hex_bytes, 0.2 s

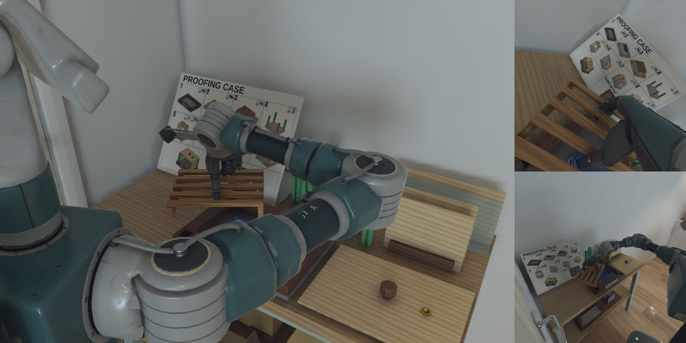R -96 535 892, -1 100 0, 3 0 100, 80, tips 15 -1 125, 24 94 126, 7 94 125, -10 42 56, -22 42 51. Base. Camera 662, -1 49 87, 100 1 0

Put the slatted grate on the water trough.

6386C98007FE7F4AA150D800800800800800800800800800800800800800800800800800800
